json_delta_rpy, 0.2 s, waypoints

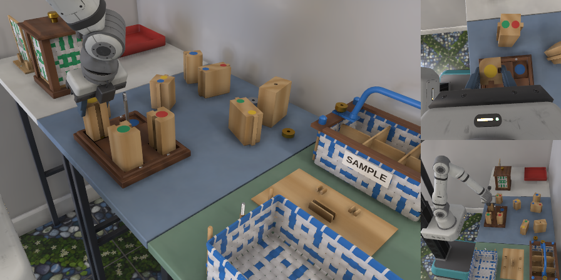R 402 198 96, -3 50 -87, 100 6 0, 43. Base. Camera 164 -538 517, 50 65 -57, 80 -60 2

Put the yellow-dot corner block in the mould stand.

{"arm": {"position": {"x": -0.1, "y": -1.0, "z": -6.2}, "rotation": {"roll": 0.0, "pitch": -0.1, "yaw": 0.0}, "grip": 0.49}, "base": {"forward": -0.7, "left": 0.0, "turn_left": 0.0}}
